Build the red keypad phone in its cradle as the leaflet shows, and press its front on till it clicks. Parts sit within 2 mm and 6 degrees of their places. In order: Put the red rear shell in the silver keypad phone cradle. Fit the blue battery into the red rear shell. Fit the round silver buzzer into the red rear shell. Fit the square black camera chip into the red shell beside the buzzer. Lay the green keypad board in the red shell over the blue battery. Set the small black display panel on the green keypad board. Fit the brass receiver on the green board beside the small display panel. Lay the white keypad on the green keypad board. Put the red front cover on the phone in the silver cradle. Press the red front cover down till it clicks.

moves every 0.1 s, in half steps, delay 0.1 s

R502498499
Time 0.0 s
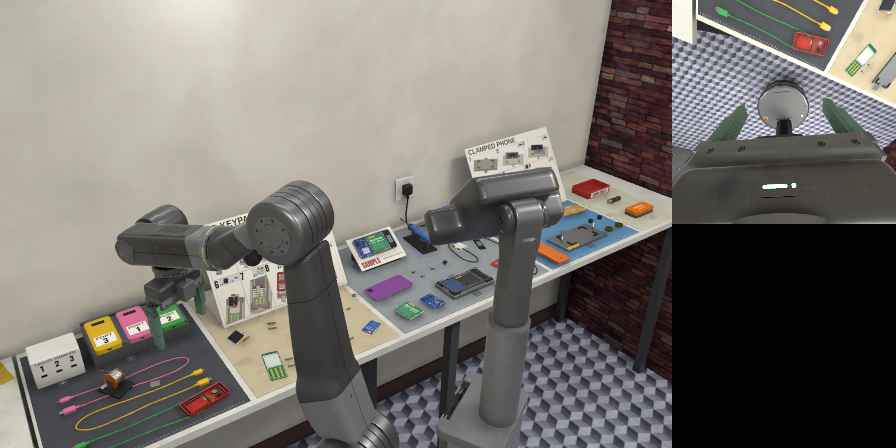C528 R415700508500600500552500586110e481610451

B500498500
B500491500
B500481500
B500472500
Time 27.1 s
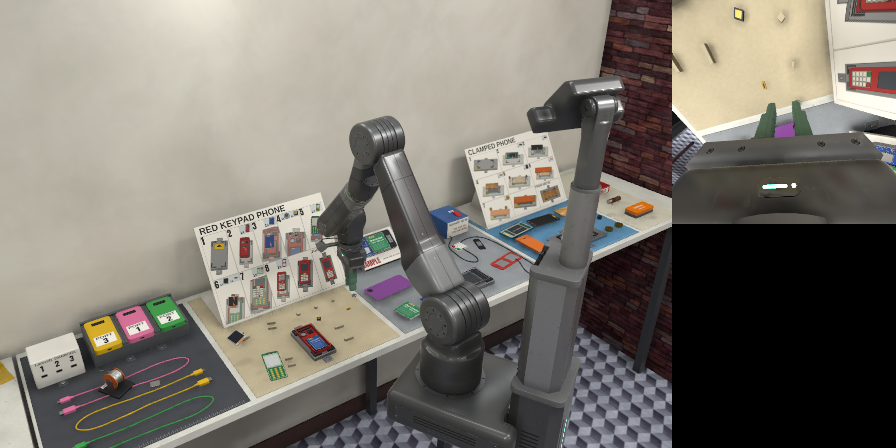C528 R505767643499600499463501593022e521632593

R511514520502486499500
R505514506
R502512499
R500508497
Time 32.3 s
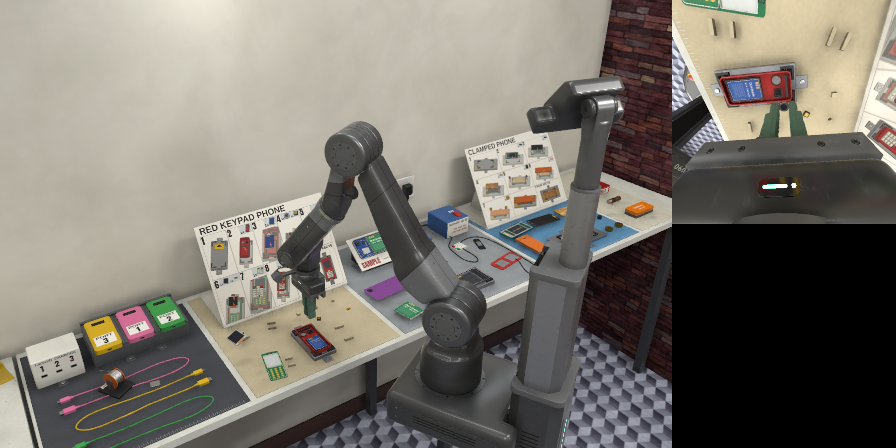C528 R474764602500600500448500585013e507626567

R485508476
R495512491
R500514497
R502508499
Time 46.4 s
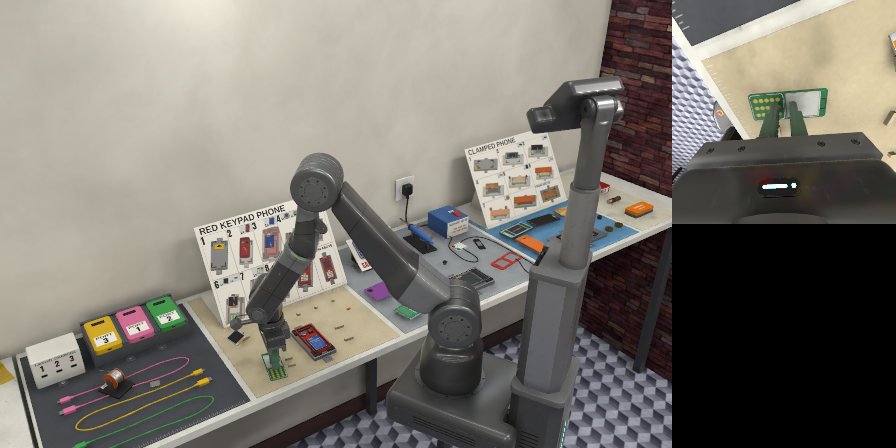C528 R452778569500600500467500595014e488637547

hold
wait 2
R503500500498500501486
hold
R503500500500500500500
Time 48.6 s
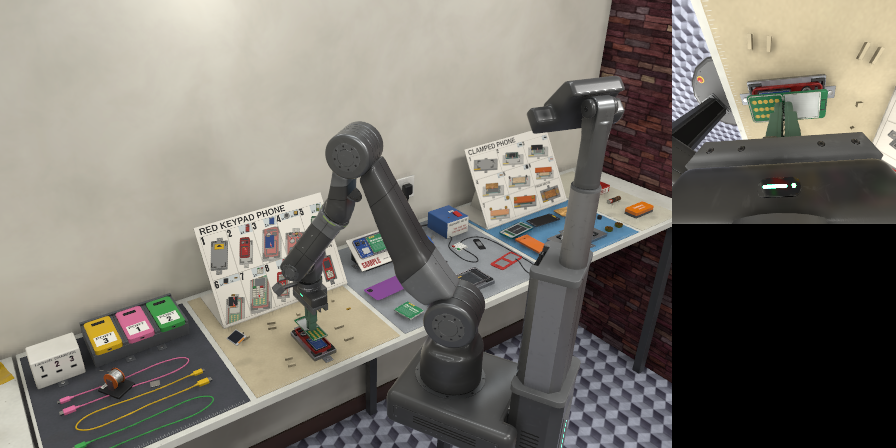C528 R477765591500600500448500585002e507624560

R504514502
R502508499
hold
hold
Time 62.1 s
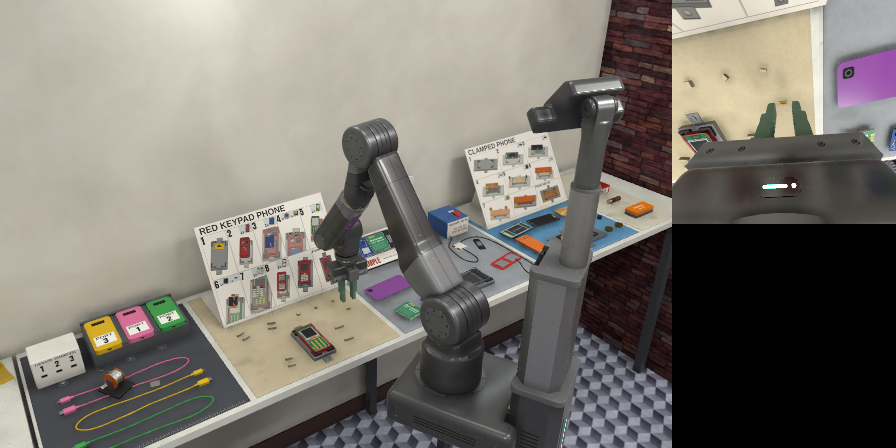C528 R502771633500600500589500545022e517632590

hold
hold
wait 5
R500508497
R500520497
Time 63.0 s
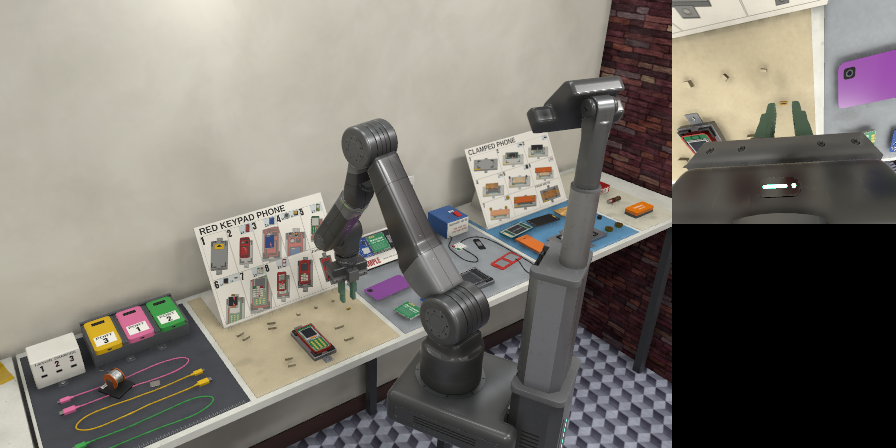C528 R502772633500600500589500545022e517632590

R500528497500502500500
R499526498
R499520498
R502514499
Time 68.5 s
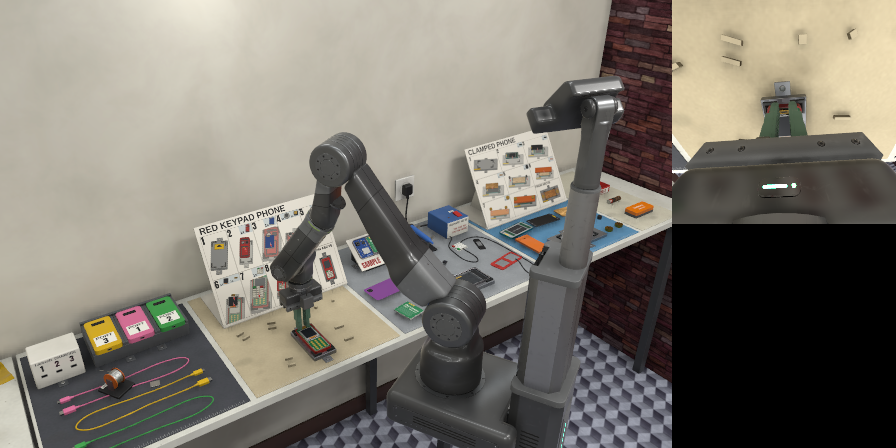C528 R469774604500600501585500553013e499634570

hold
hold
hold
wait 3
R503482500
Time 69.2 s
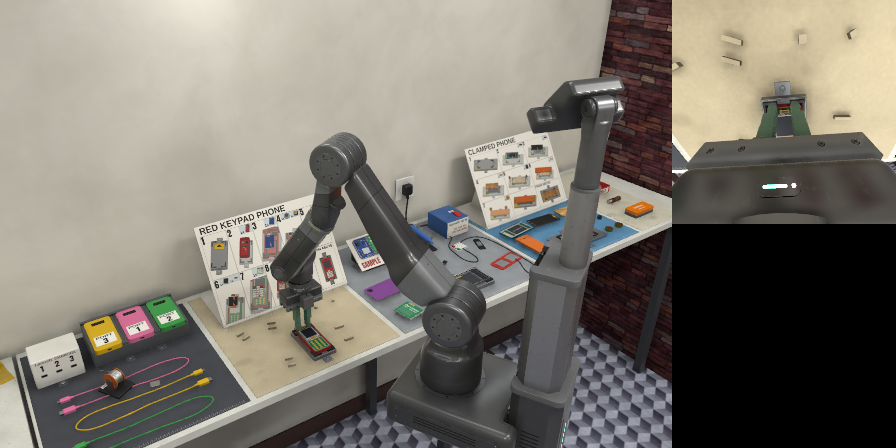C528 R470774604500600500585500553019e499634570

R511466504
R535466520
R563476539
R582484552
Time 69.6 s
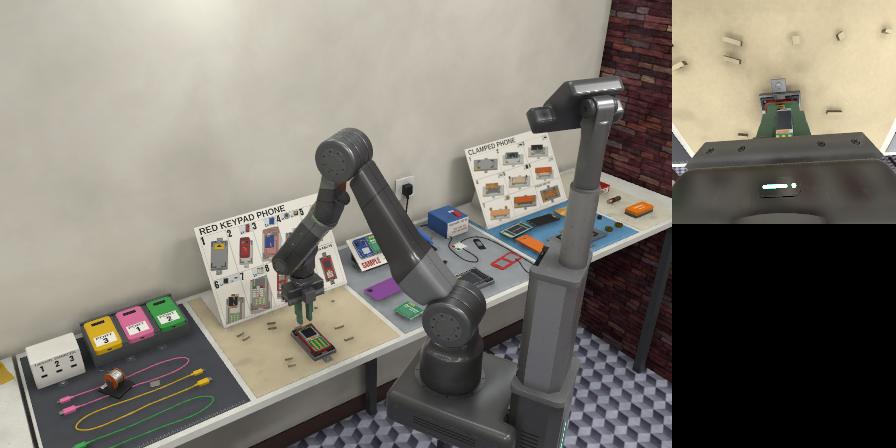C528 R472769606500600501585500553019e503630570

R591486557
R597490558
R595490559
R595490559
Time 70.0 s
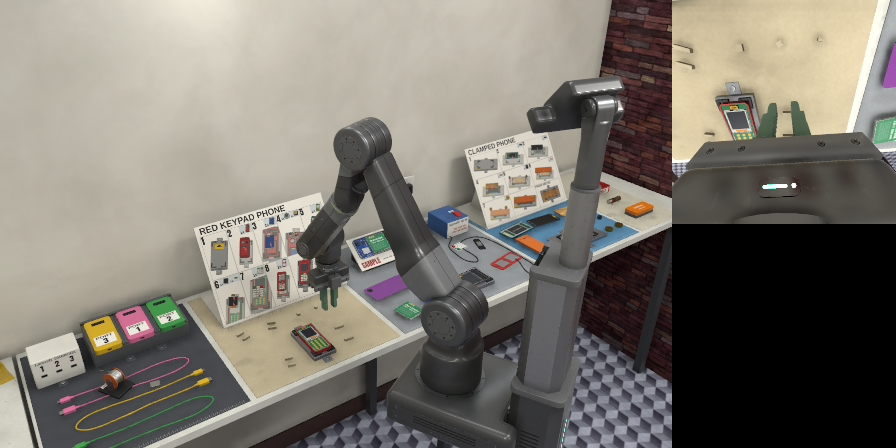C528 R491766618499600500585501553019e514627577

R594492560500498500503
R593494563
R590494565502498499507
R589496567502498499500
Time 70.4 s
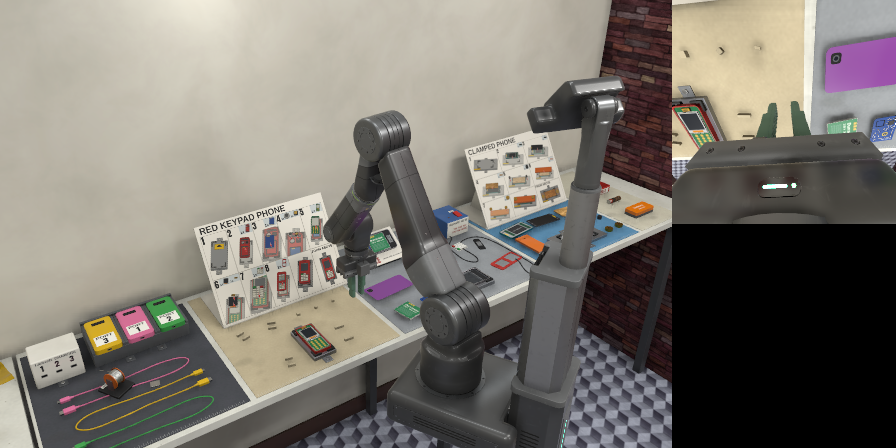C528 R511764631499600500585501553021e525626586

R589498567502498499504
R587498568500498497500
R586498569500496497504
R584500571500496500500
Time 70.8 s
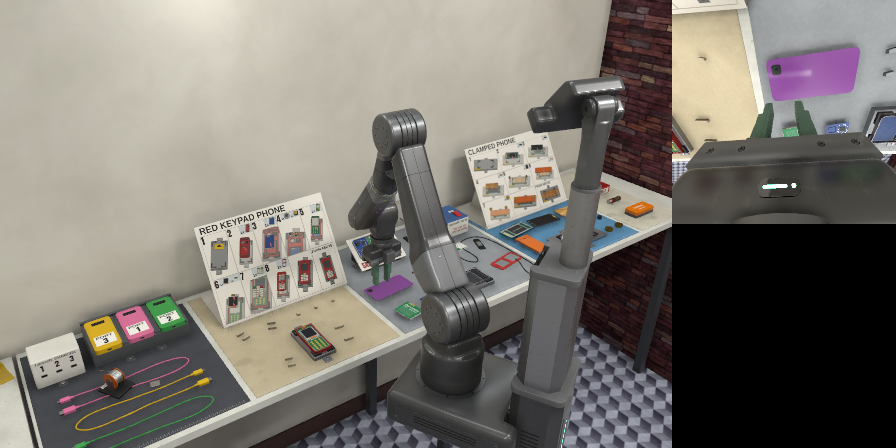C528 R527764644499600500584501555030e535628595

R584500571500498500504
R584498573502498499500
R584498573502498499504
R581500573502496499500
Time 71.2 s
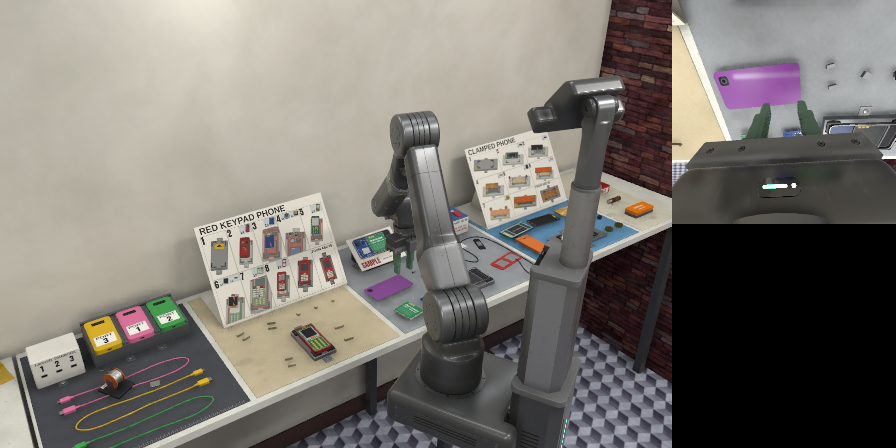C528 R547764662499600499582501557038e545633605

R580500574502496499503
R578500576
R578502578
R576506580500498500500
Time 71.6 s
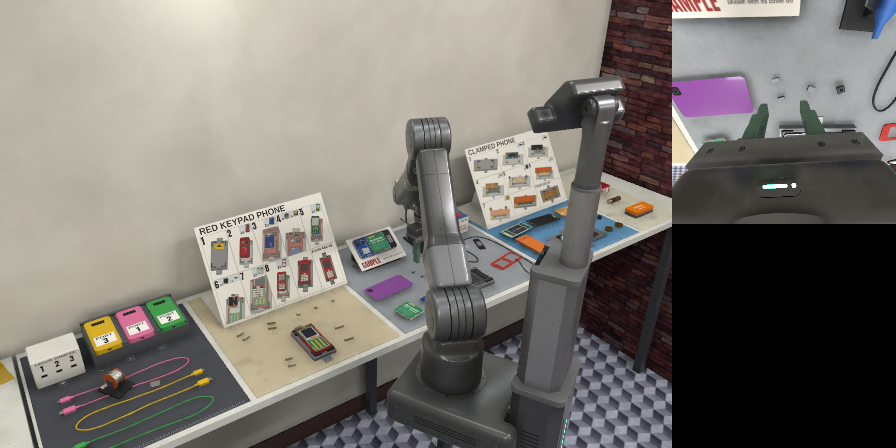C528 R565764678500600500581501559045e554640614

R575506581
R573508582
R570508582
R570508582
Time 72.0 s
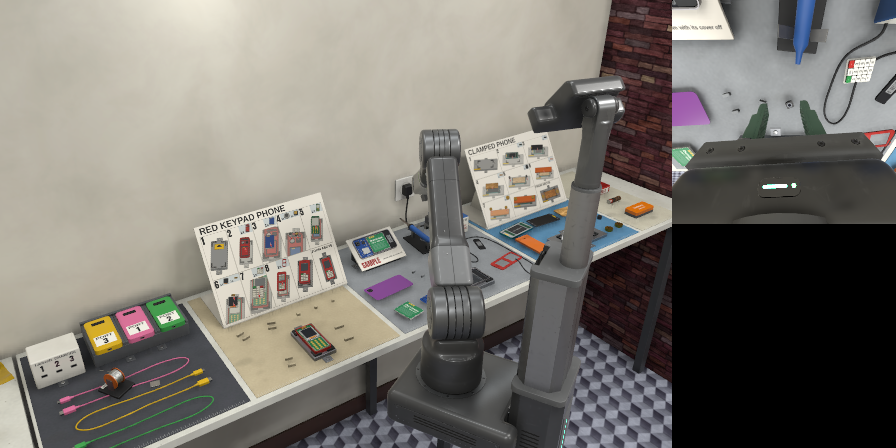C528 R581766696499600499581501559045e563652624

R568508579
R559508568
R546506556
R531506537
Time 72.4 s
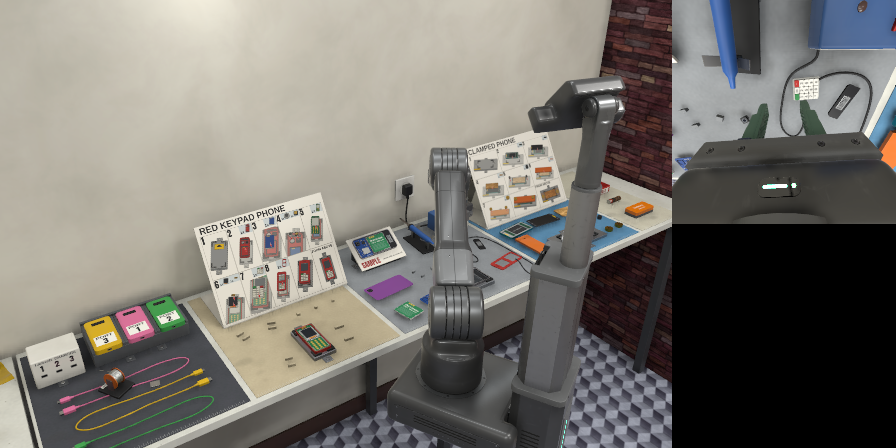C528 R595768713499600499580501559045e571668633

R517510520
R508512506
R504514502
hold
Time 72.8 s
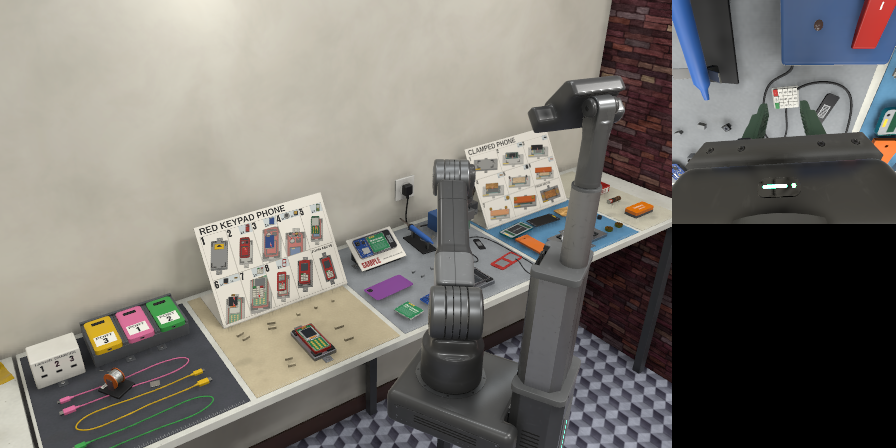C528 R599770719499600499581501559045e573677637

hold
hold
hold
hold
R500516497
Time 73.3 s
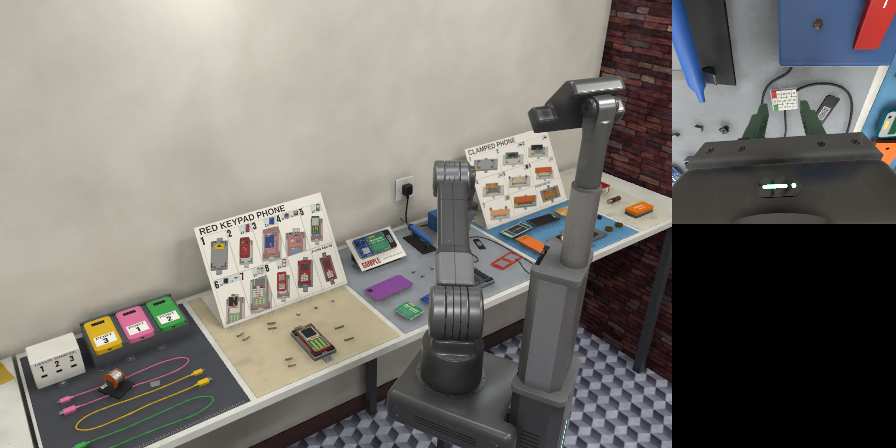C528 R599772719500600500581501559045e573678637

R500532497502498499500
R499536498
R500524500
R500512497
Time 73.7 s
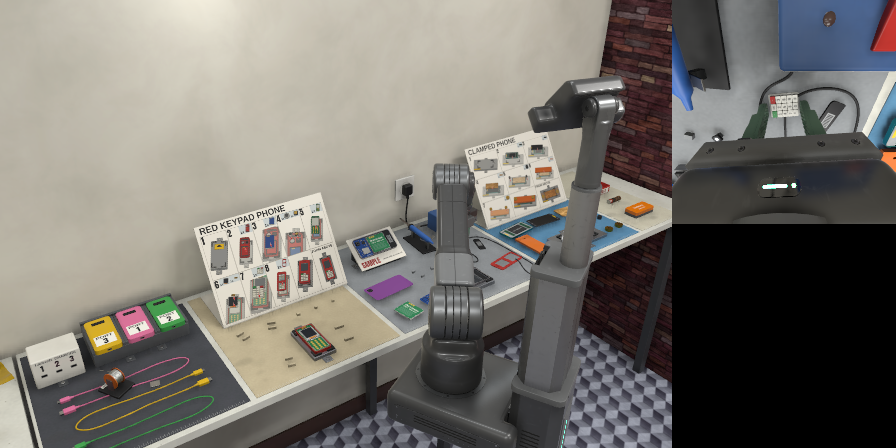C528 R599778719500600500580500560045e573680638

hold
hold
R499498498501500502490
hold
R500498497500500500500
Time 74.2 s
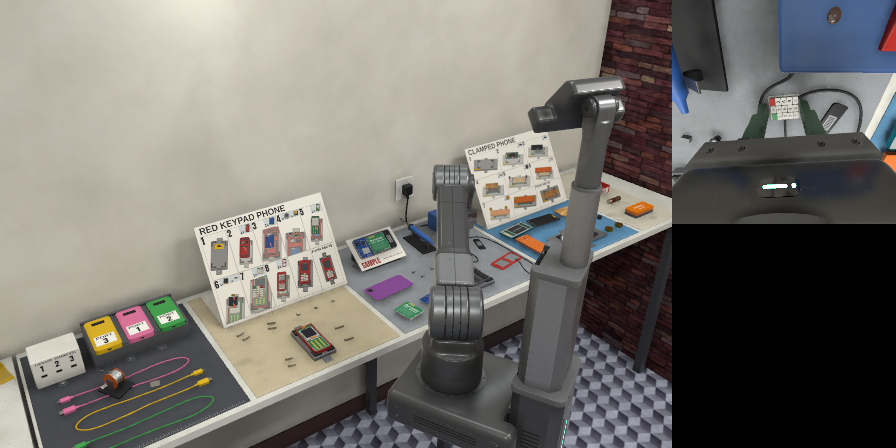C528 R599779719500600500580500560045e574681638

hold
hold
hold
R500480497500500500495
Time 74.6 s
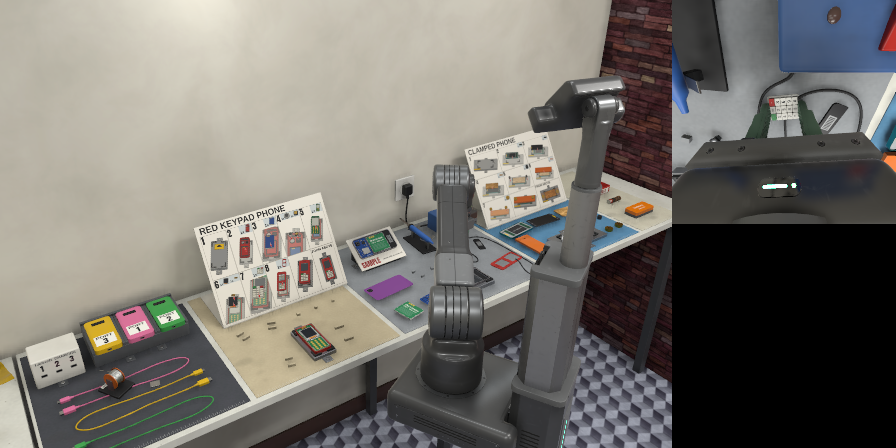C528 R599779719500600500580500560039e574681638

R495462491500502500500
R479454468500508500500
R459460441500516500500
R445466421500522500500
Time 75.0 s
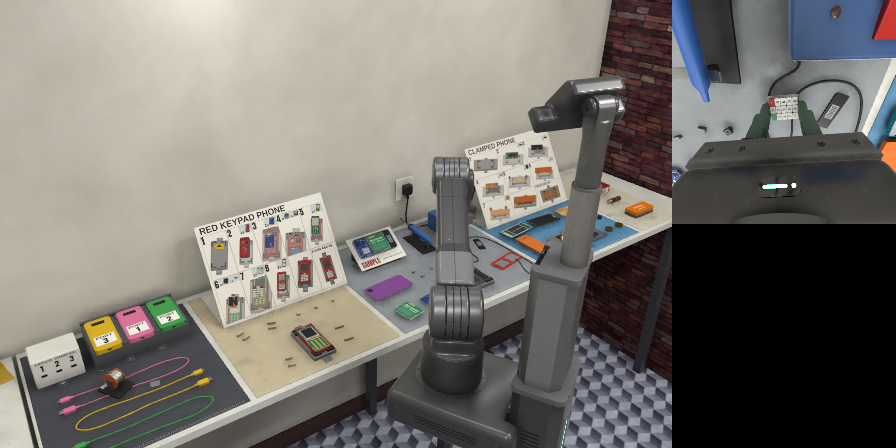C528 R598773716500600500581500558038e573674636

R439472410500526500500
R435476406498528501500
R431476407498528501500
R429480408498528501500
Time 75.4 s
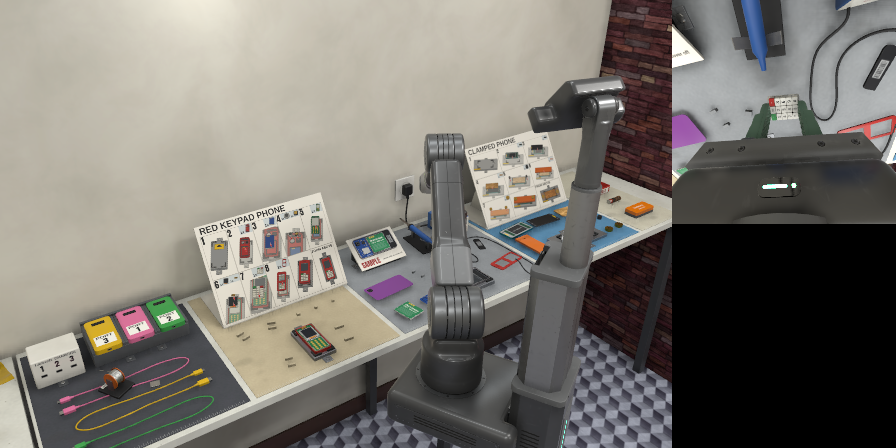C528 R583766696500600501592500540038e566654625

R428486409498528501500
R426490411500530500500
R424494415500532500500
R421496414498534501500
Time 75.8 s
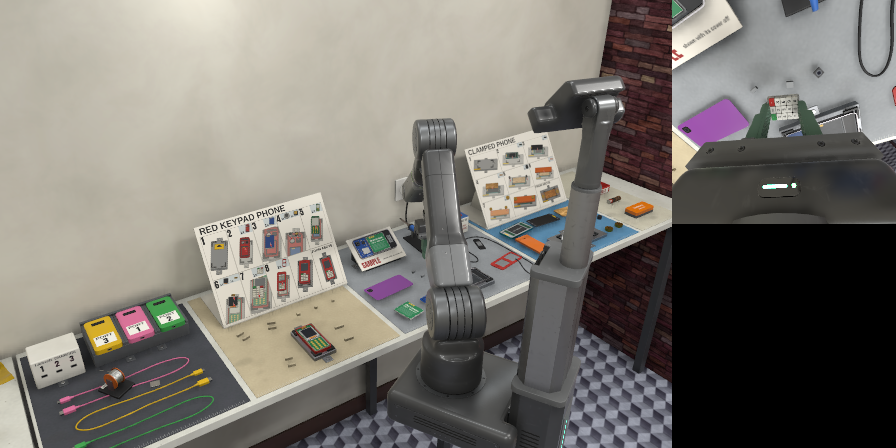C528 R568764677500600501598500519038e557640614

R421498414498534501500
R421498414498532501500
R421498414500532500500
R421498414500532500500
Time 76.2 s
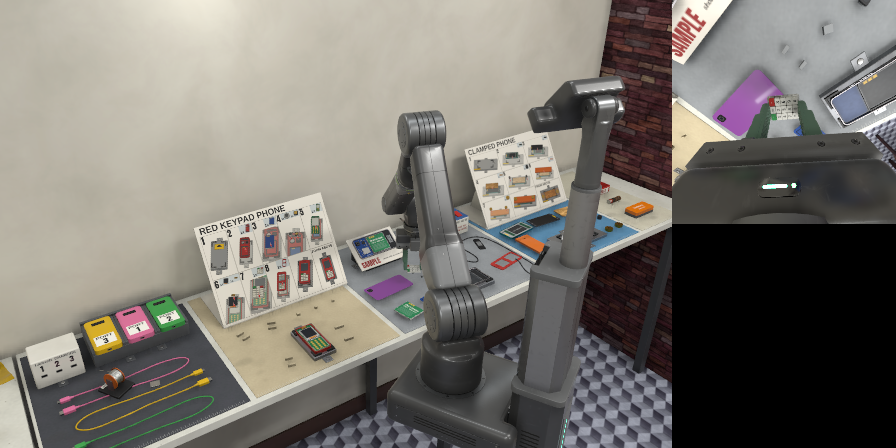C528 R551764659500600500600500494038e548632604

R421498414498532501500
R421498414498532501500
R421498414498532501500
R421498414500532500500
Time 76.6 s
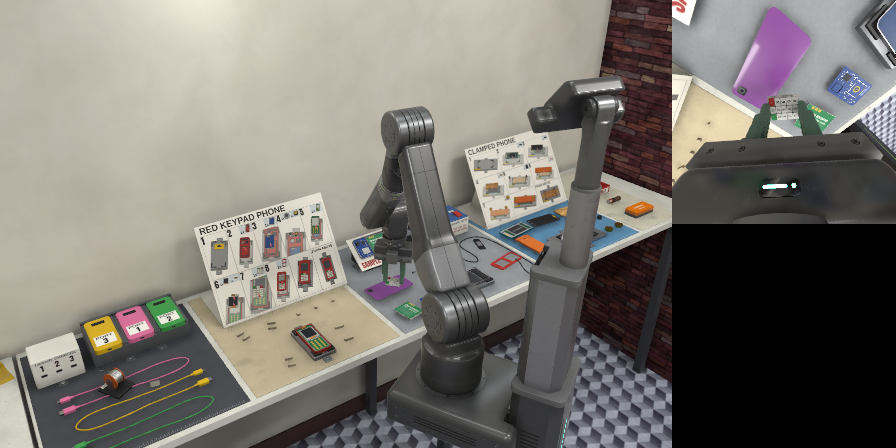C528 R534764642500600500596500471038e538627594

R423498416500532500500
R421500414498532501500
R420500416500530503500
R421498414500530503500
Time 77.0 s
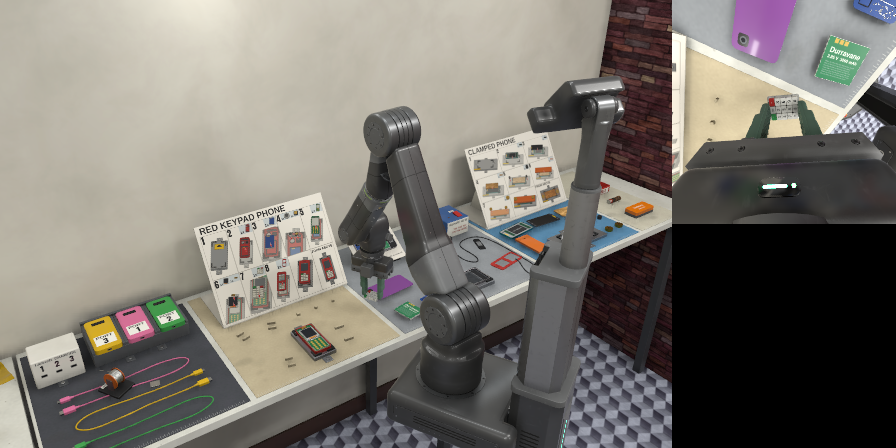C528 R518764624500600500586500450038e529623583

R421498414498532501500
R420500416498532501500
R418500417500530500500
R421500417500530500500
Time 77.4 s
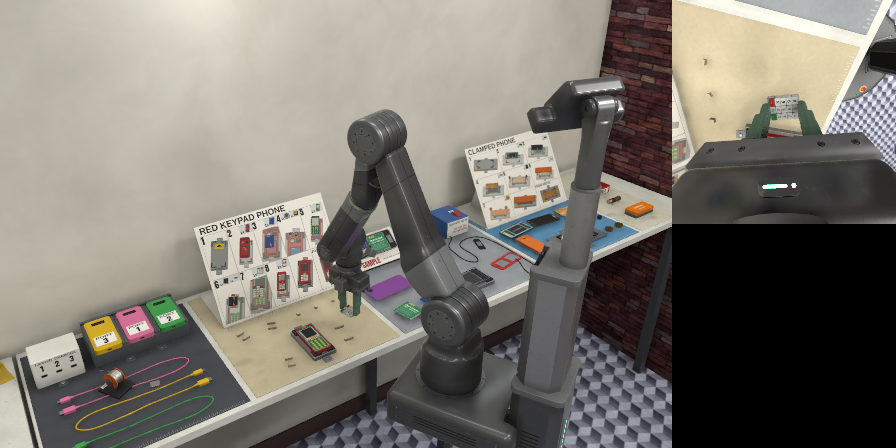C528 R501764606500600500573500431038e520622572

R424500420498530501500
R431502430500526503500
R442502442500522503500
R460504461498516501500
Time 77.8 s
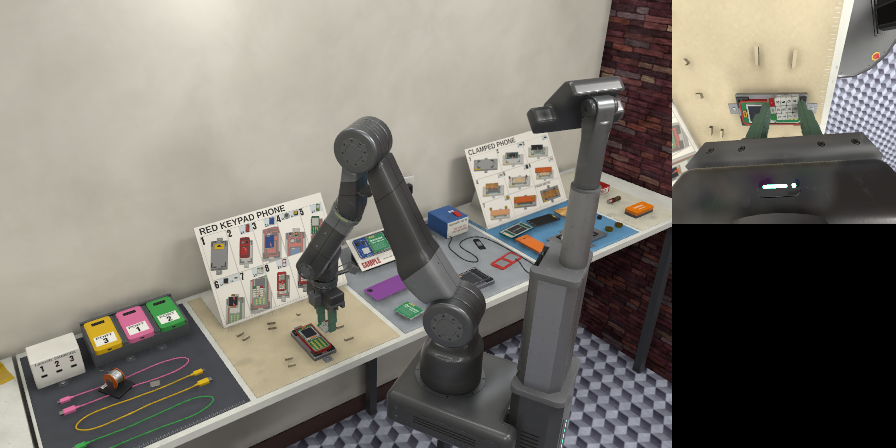C528 R486764590500600501558501418038e512622560

R478508477498510501500
R490512490
R497514497
hold
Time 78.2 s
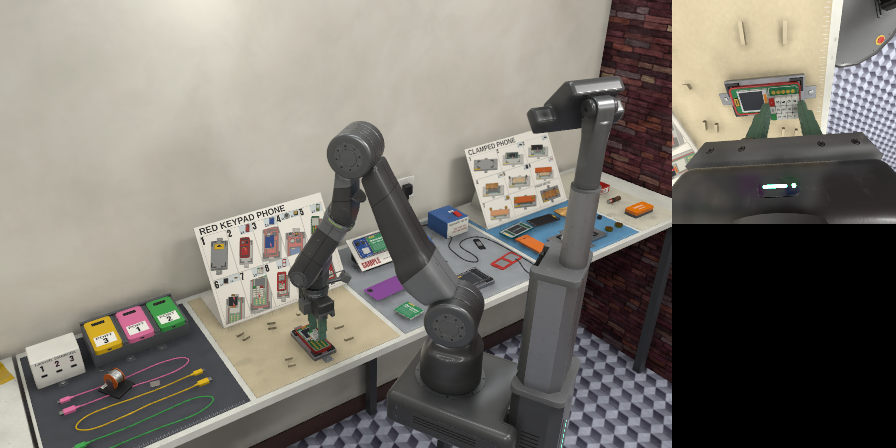C528 R481766585499600500552501415038e508623557

R503502500
hold
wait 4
R501500502
hold
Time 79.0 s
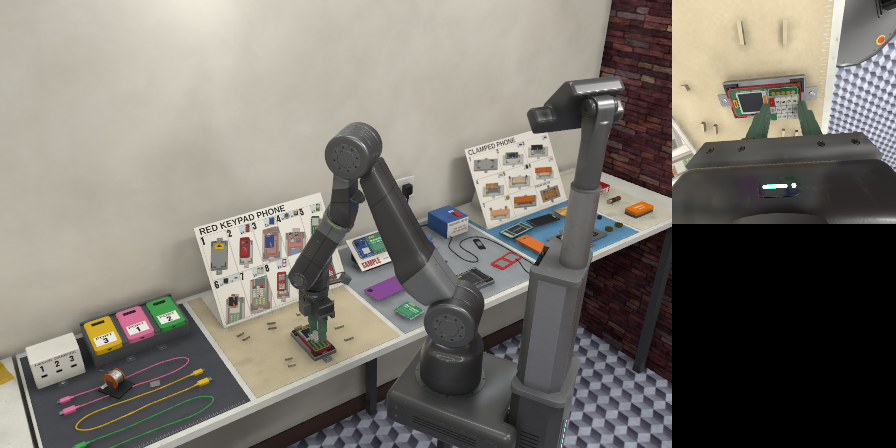C528 R481767586499600500552500415038e507624558

hold
hold
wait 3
R502510499
R502522499
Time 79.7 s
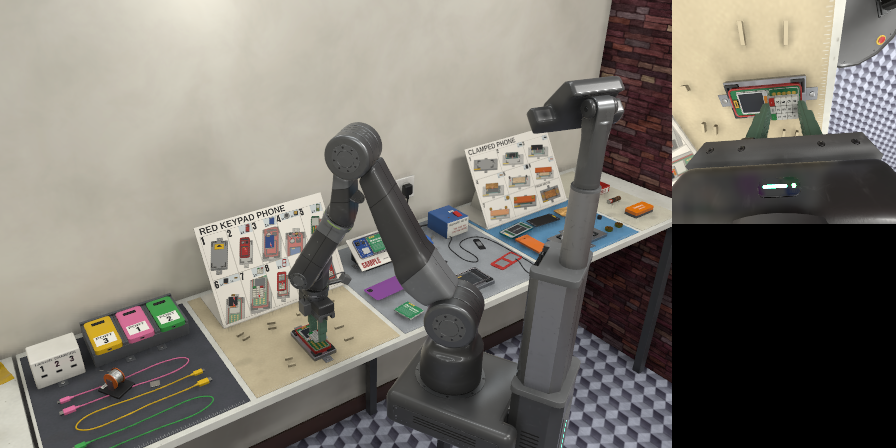C528 R481767586499600500552501415038e507624558

R502524499
R502518499
R502514499
R502510499
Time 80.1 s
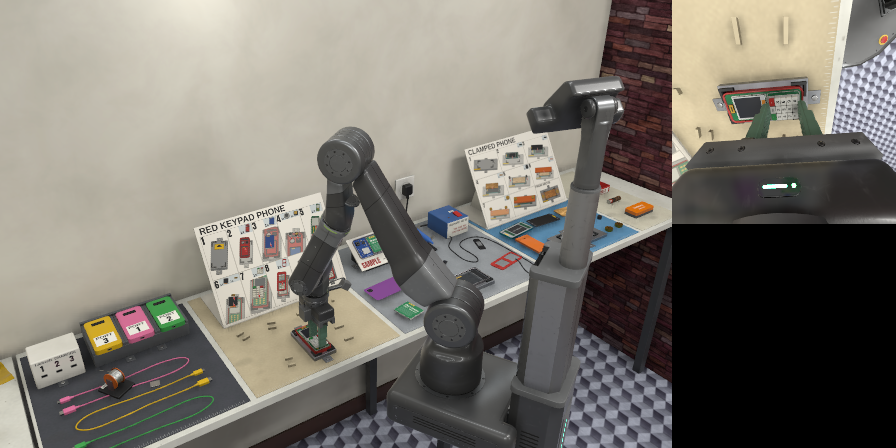C528 R481772586499600500552500415038e503627559

R502504499
R502500499500500500500
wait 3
R503498500
hold
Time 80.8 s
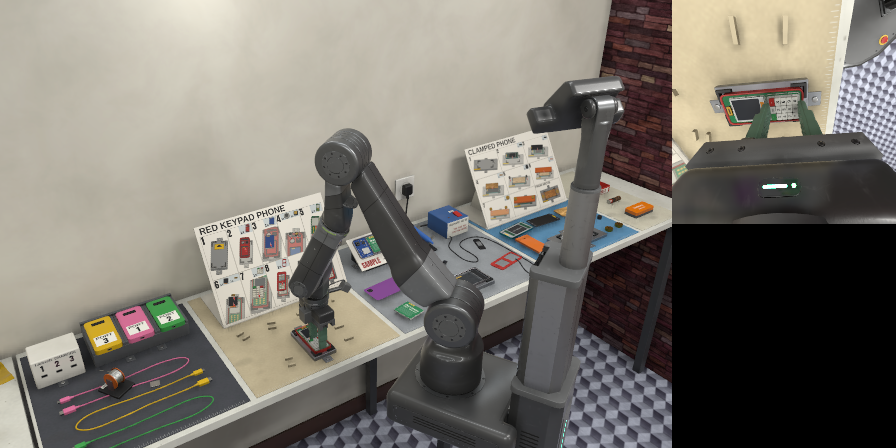C528 R481773586500600500552500415038e502628560

hold
hold
R501500502500500500510
R501500502500500500506
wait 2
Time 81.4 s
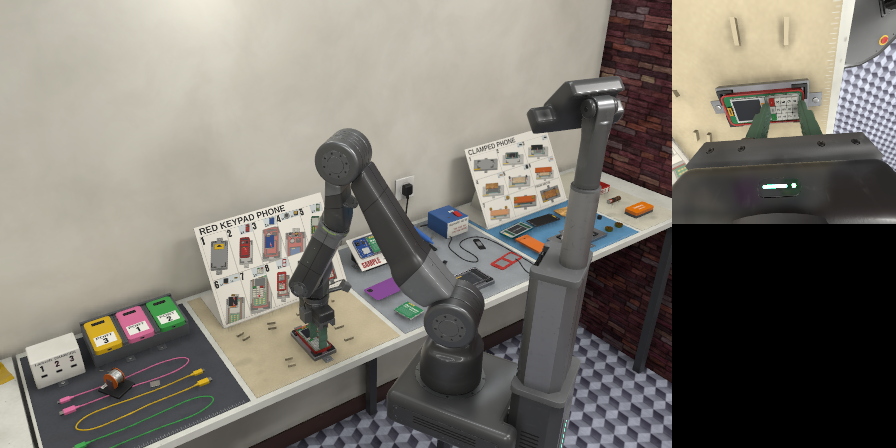C528 R481773586500600500552500415042e502628560

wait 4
R502498499
hold
hold
R503486500
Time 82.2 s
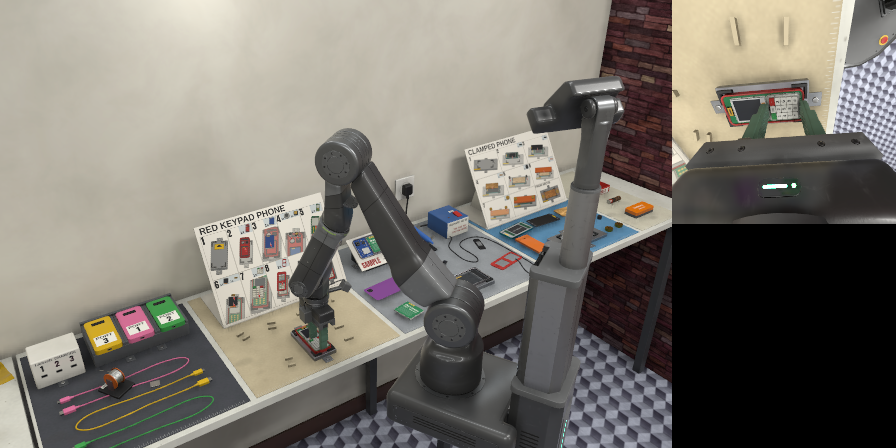C528 R481773586500600500552500415044e502628560

R507468502
R530460517
R556464537500498500500
R577474553
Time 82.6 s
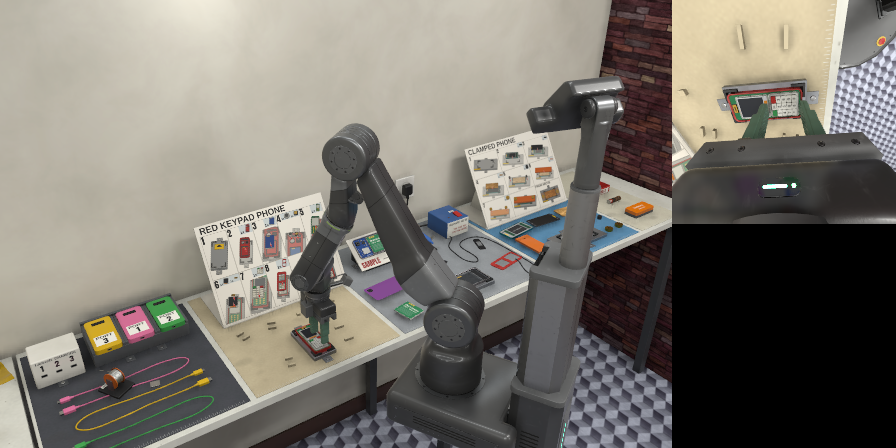C528 R483768587500600500553500415044e507624559

R588482560500496500500
R592488564
R595494564502496499503
R595498564
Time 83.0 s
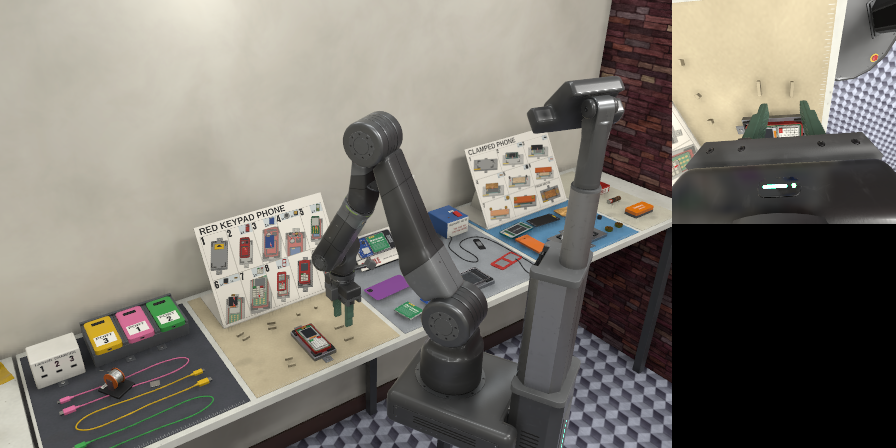C528 R501764600499600500554500416044e519620567

R595498564502496499504
R595500564
R593500566502496499506
R593500566
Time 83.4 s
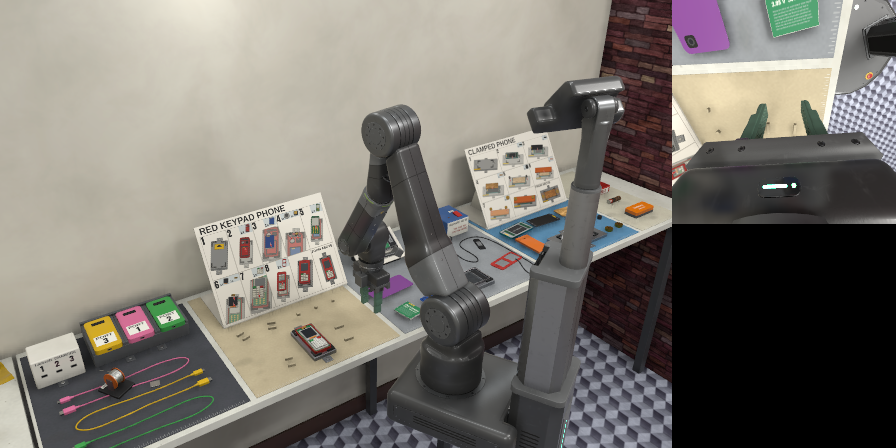C528 R520763613499600500556500417048e529620577

R594500567502496499500
R595500564
R595500564500496497500
R593500566
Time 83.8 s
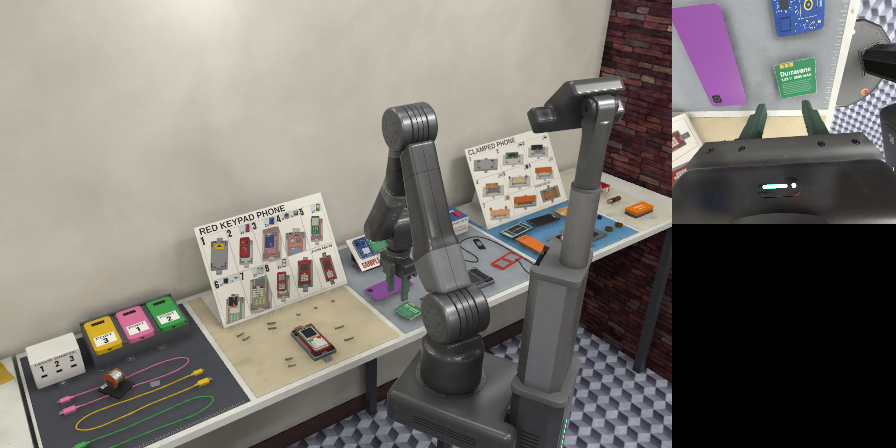C528 R540764627499600500558501419050e540622587

R593500566502496499503
R593500566
R593498566500496500505
R592498564
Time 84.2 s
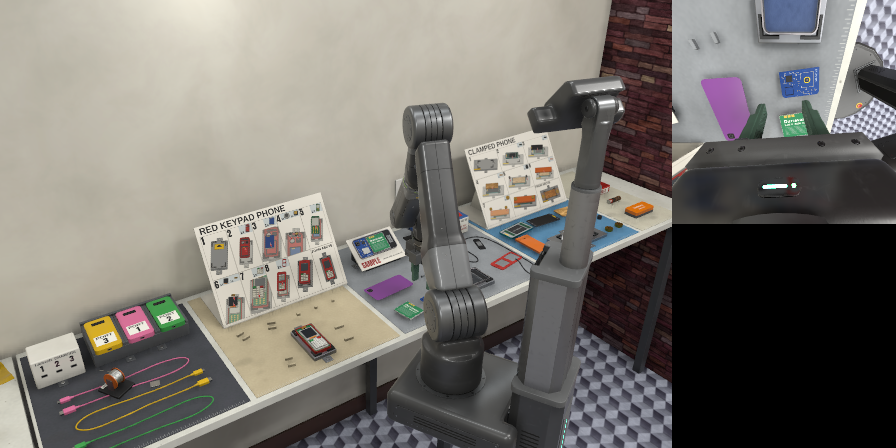C528 R560764642499600500560501420050e552625596

R593500563502496499500
R593500563
R593498563500498497500
R592498564500496497500
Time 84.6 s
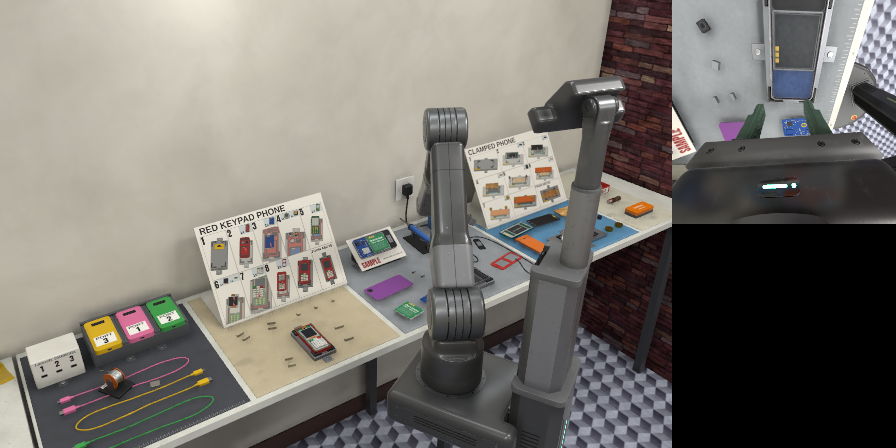C528 R580764656499600500562501422055e563630604

R591500563502496499504
R591500563500496500500
R592498564500496500505
R592500564
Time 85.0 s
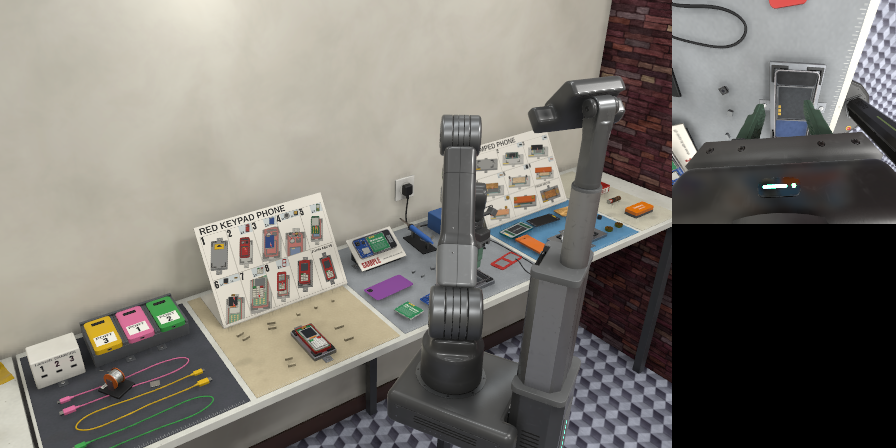C528 R600764670500600500565500424059e574638611

R592502564502498499500
R591508563502496499500
R588512560
R577516553
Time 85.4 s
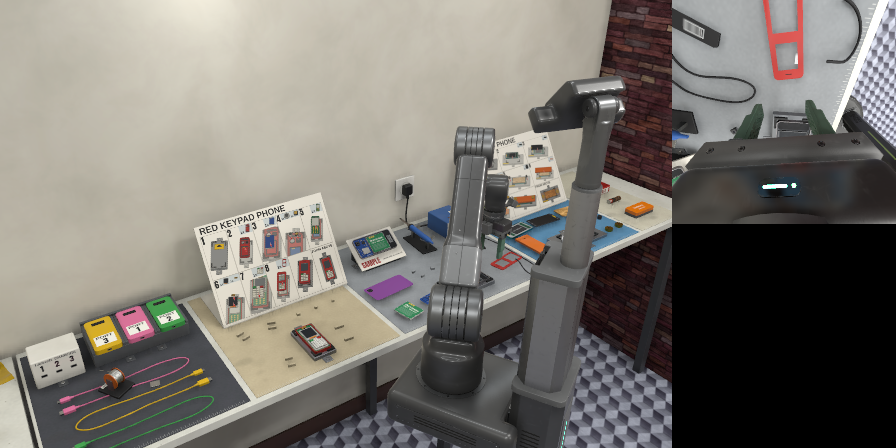C528 R619765684500600500566500425060e585649619

R563516544
R541516528
R524516516502498499500
R511514507
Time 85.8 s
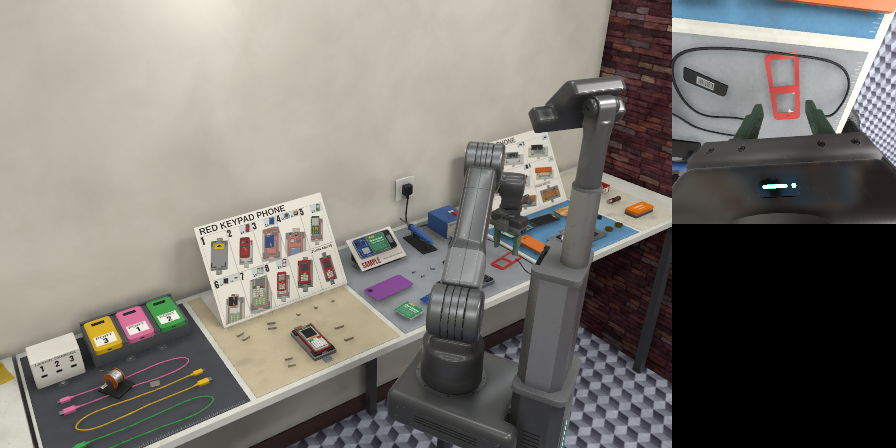C528 R633768693500600500567500425060e592661625

R503516500
R499510498
hold
hold
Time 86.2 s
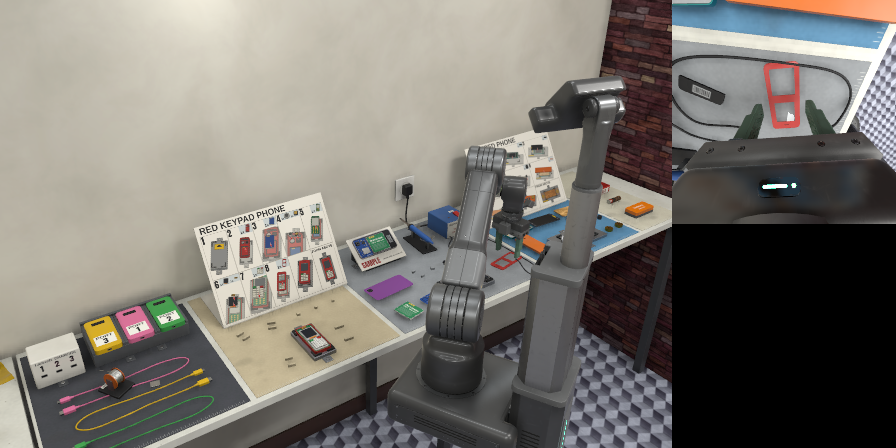C528 R635772694500600500567500426060e593664626

hold
hold
hold
R497498497
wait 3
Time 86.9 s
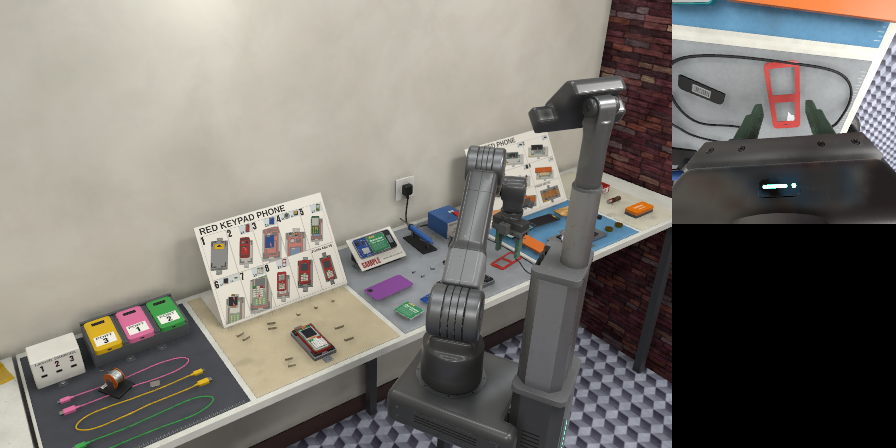C528 R634771694500600500567500426060e593664626

R499510498
R497522497
R497528497500502500500
R499526498
R499522498
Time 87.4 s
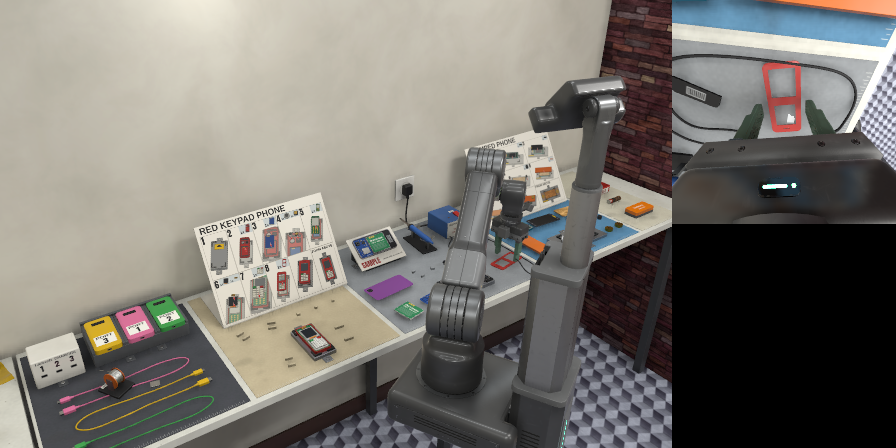C528 R634775694500600500567500426060e593666627

R499514498
R499506498
hold
hold
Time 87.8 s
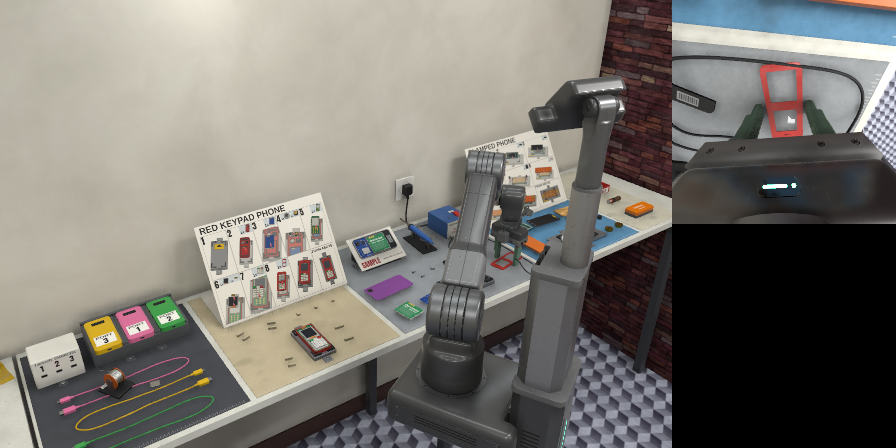C528 R634779694500600500567500425060e594668628

R499498498500500500487
hold
hold
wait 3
R499482496500500500495
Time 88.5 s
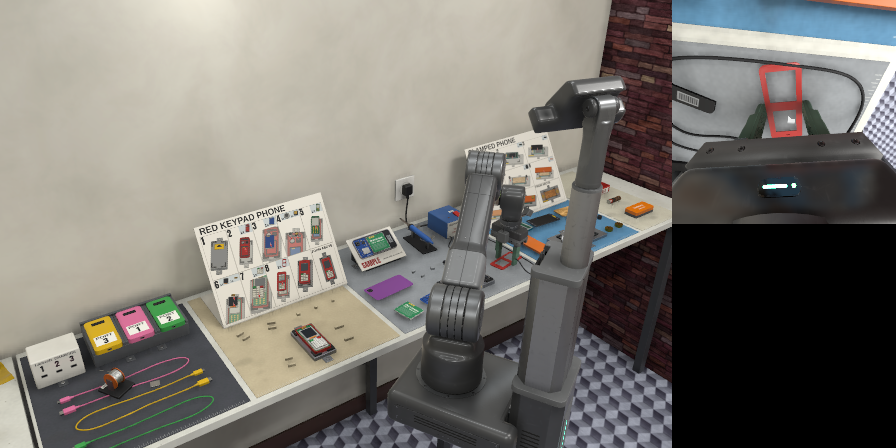C528 R634779694500600500567500425051e594668628

R495464494500496500500
R475448482500480500500
R450446468500460500500
R429450455500448500500
